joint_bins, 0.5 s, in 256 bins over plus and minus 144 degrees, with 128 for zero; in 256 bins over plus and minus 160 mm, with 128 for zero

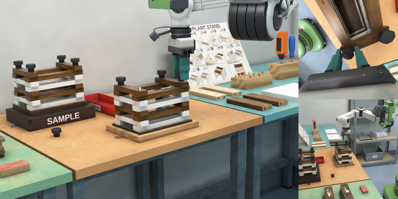R joints 64 98 -94 111 -84 84 -35, 730 -60 976, 0 0 -100, 99 -16 0, 38. Torso joints 386. Base. Camera -577 856 1280, 83 -50 -23, -52 -85 -3

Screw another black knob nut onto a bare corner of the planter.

128 127 129 128 127 130 75 103 128 128 128 128
